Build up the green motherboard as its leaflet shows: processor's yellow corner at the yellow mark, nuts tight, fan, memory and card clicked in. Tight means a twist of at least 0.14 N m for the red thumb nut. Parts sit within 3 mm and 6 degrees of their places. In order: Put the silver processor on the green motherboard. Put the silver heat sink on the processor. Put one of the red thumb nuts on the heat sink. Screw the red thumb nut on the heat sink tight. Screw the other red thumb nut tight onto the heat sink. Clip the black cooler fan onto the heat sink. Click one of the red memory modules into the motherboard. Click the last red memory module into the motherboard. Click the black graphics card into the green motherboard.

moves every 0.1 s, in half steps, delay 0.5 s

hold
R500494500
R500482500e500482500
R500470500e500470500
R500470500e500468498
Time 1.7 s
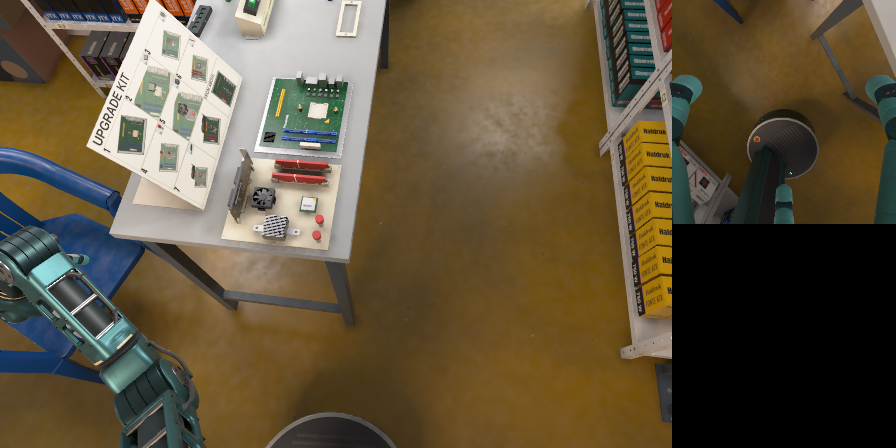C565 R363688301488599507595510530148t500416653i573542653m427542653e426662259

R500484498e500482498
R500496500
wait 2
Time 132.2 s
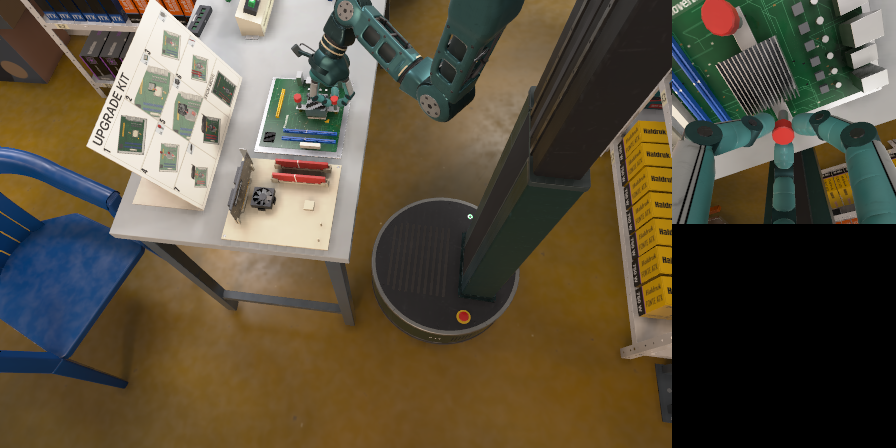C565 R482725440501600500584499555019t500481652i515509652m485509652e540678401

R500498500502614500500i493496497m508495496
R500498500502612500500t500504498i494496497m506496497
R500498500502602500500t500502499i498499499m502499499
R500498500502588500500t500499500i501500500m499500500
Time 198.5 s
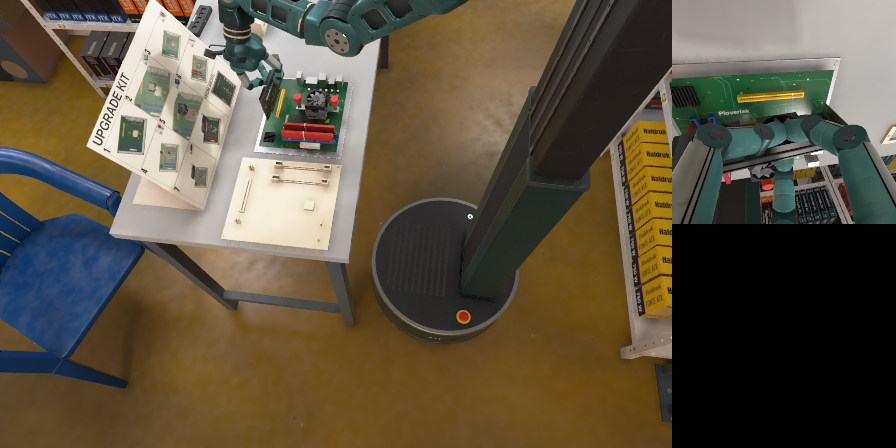C565 R441717452521596518559473576007t500494646i507504648m481511653e495654422

hold
hold
R498504500
R496510500500498498500
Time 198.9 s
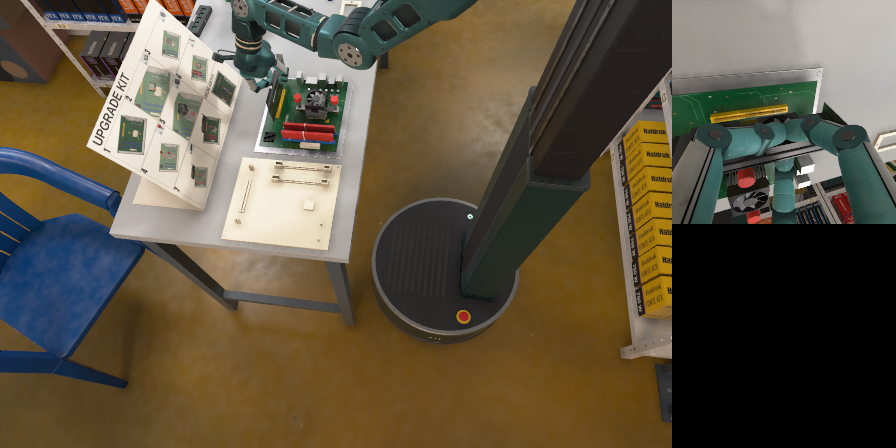C565 R442722455514595528560469574007t500494646i507504648m481511653e501660419

R496512500
R498512500
R500512500
R502512498
R502516500
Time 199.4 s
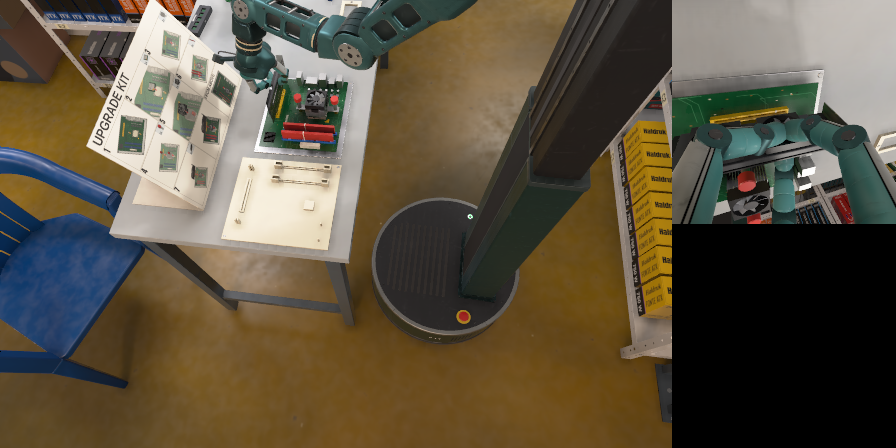C565 R442723455515595528559469574007t500494646i507504648m481511653e501660419

R500516500
hold
R500514500
hold
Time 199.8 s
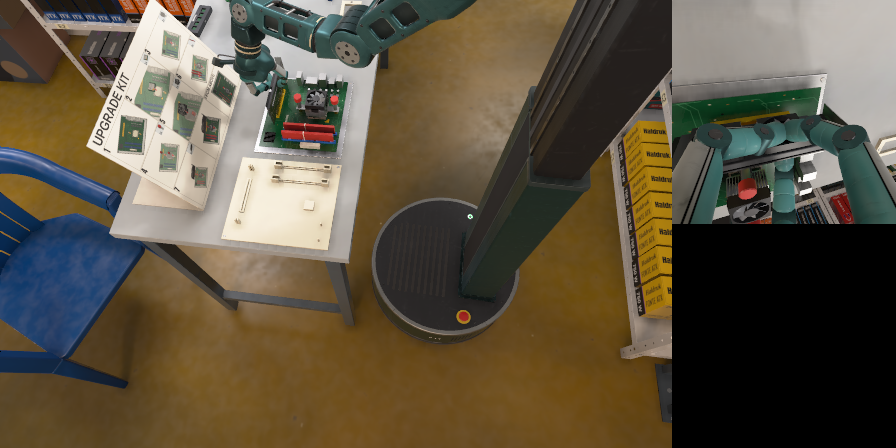C565 R441725455515595529559468575007t500494646i507504648m481511653e500659420

hold
R500508500
R500502500
R500498500
R500494500
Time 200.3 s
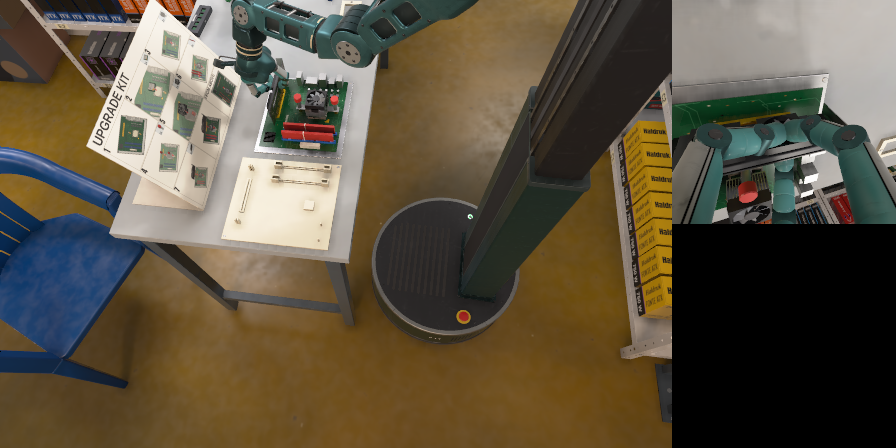C565 R441726455515595529559468574007t500494646i507504648m481511652e499659420

hold
hold
R500496500t500515489i475485476m539478469
R500498500t500507495i483490486m530483479
Rt500490503i502501499m511494494
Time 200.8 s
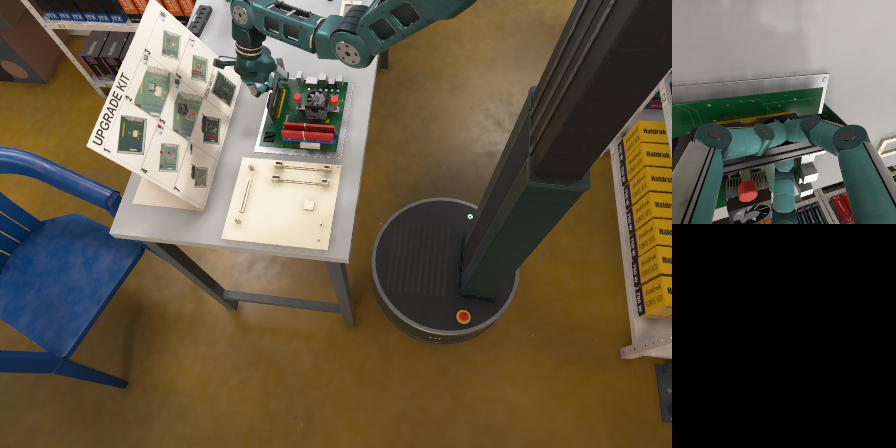C565 R441726455515595528558468575007t500494646i507504648m481511652e500659419

Rt500478506i517510504m495503499
Rt500477507i520512505m493504500
Rt500484504i519511504m493504500
Rt500495501i507504502
Ri501501500m499501500
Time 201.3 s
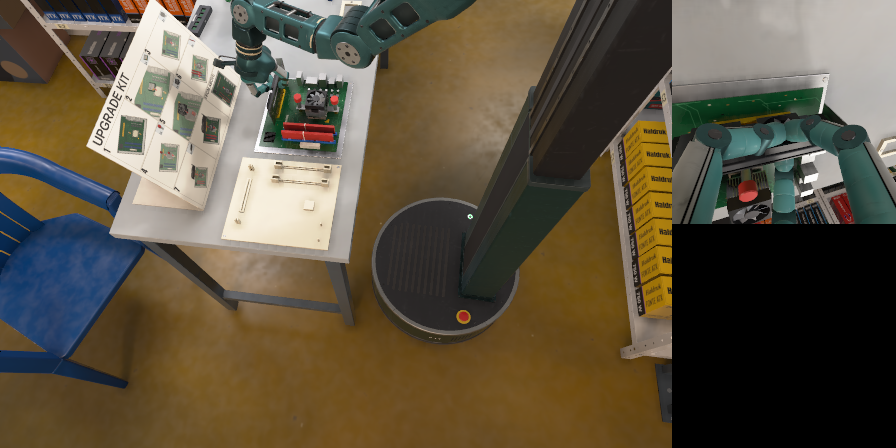C565 R441726455515595528558468575007t500493646i507504648m481511653e500659419

Rt500501500
hold
hold
hold
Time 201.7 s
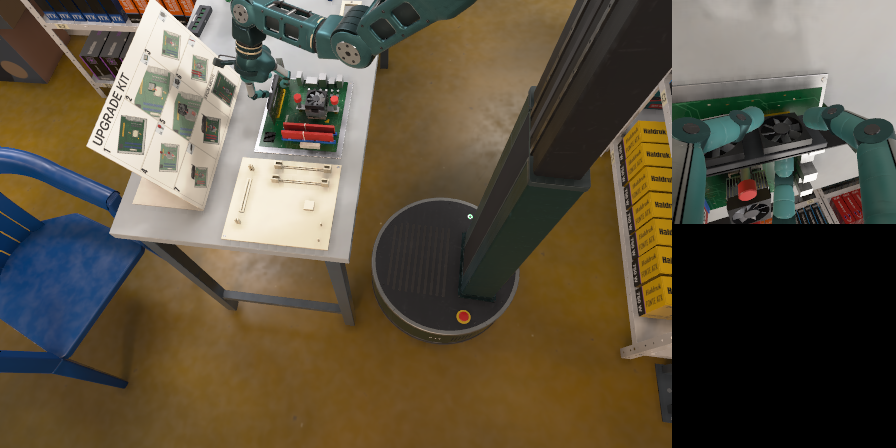C565 R441726455515595528559468575043t500470653i526515652m475515652e500659420

hold
R502486500
R502470500498500500500t500497500i502501500m498501500
R502452500492500501500t500491500i507504500m493504500
R504438498483502504500t500487500i511506500m489506500
R515428491475502506500
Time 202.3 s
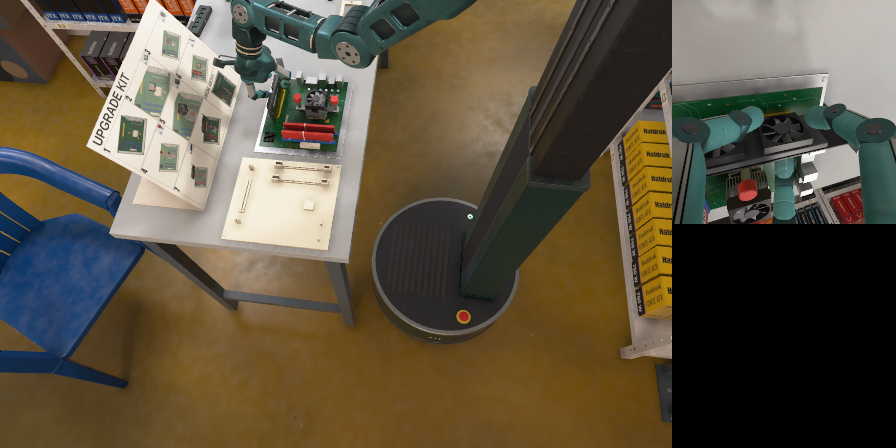C565 R441726455515595528559468575043t500470653i526515652m474515652e500659419

R528428483473502507500
R543438468480502516500
R555454457491500525500
R555472457503500530500
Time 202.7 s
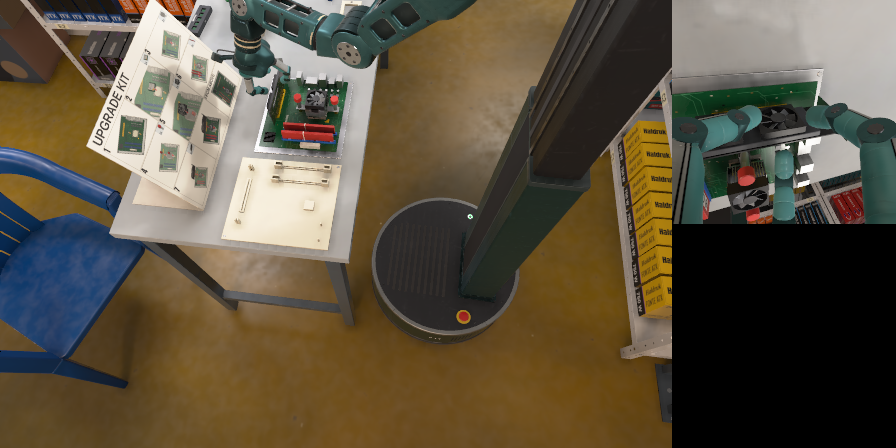C565 R442720455514595526559471575049t500467653i528516652m472516652e500659420

R546486464509500531500
R537494472511500531500
R530498477511498533500
R526500481511498533500
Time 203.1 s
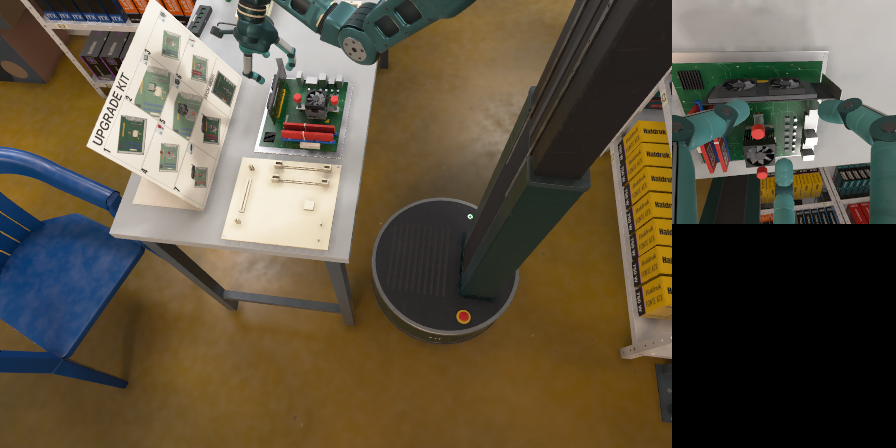C565 R446705451507599510561488578069t500457653i537521652m463521652e506662422

R524500482511498529500
R520500486510500523500
R513502489506500519500
R507502495503500512500
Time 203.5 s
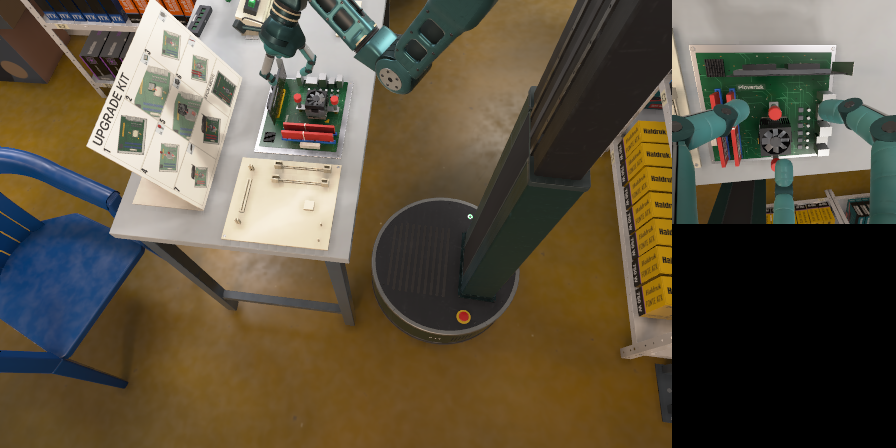C565 R456701444483597515562499578069t500457653i537521652m463521652e523673412

R502500498501500506500
R502500498502500504500
hold
hold
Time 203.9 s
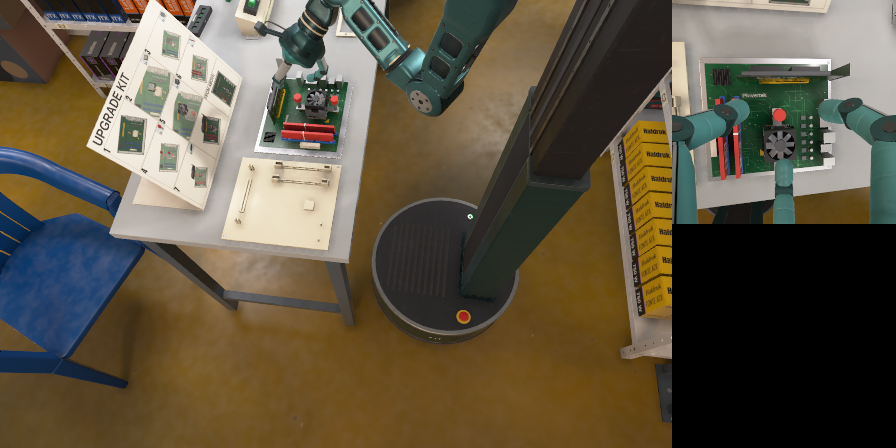C565 R460700440463590522561506579069t500457653i537521652m463521652e537678402

hold
hold
hold
hold
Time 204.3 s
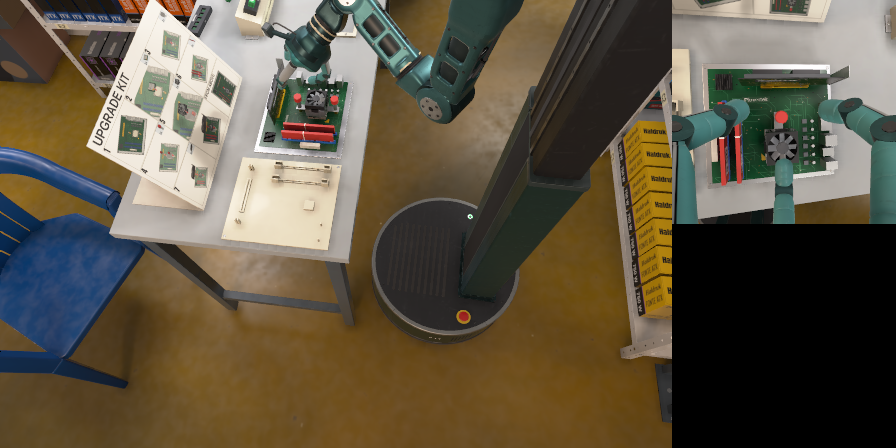C565 R461700439457587524561509579069t500457653i537521652m463521652e541679398

hold
hold
hold
hold
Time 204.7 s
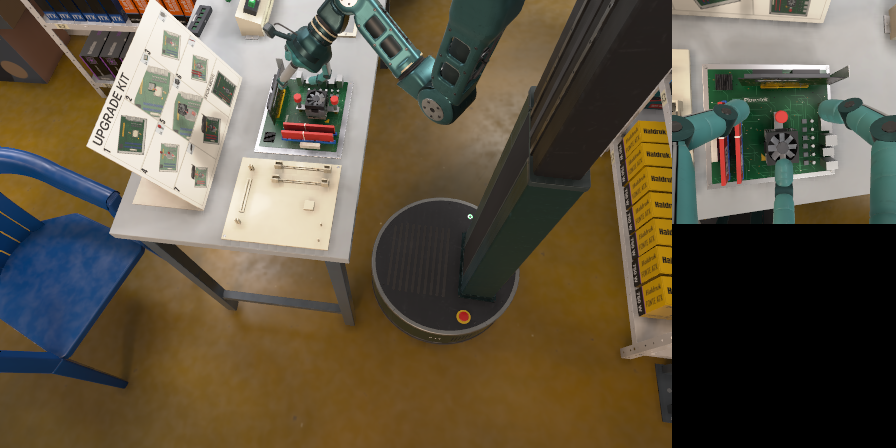C565 R462700439456587524561509579069t500457653i537521652m463521652e541679398

hold
hold
hold
hold
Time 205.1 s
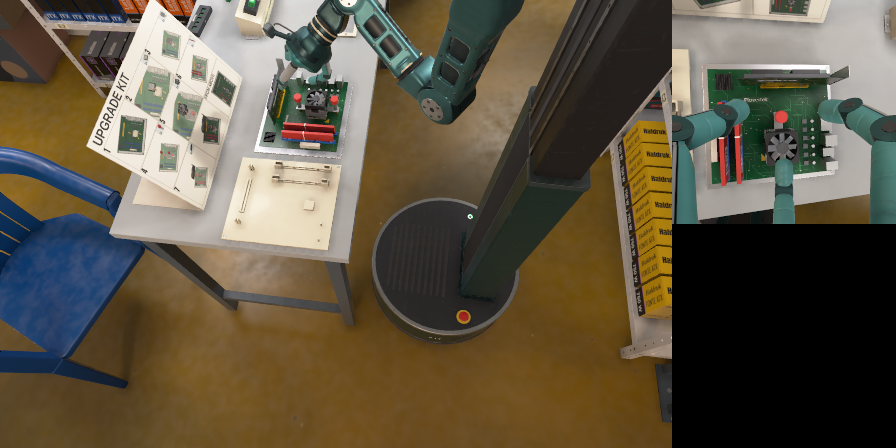C565 R461700439456587524561509579069t500457653i537521652m463521652e541679398

hold
hold
hold
hold
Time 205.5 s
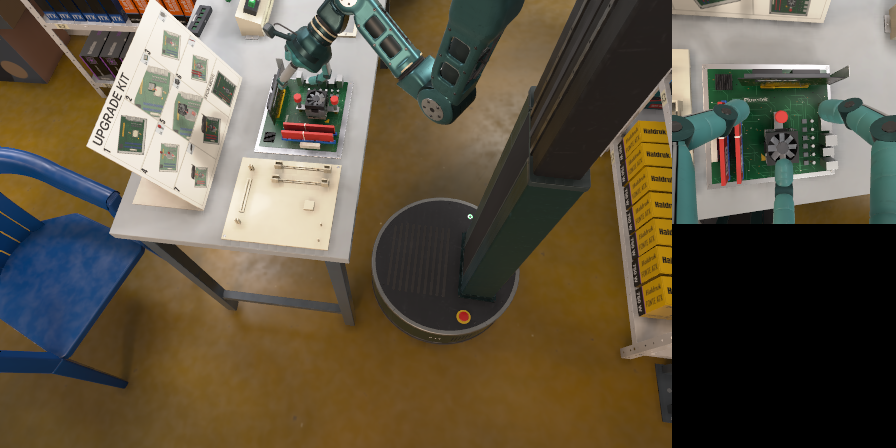C565 R461700439456587524561509579069t500457653i537521652m463521652e541679398

done
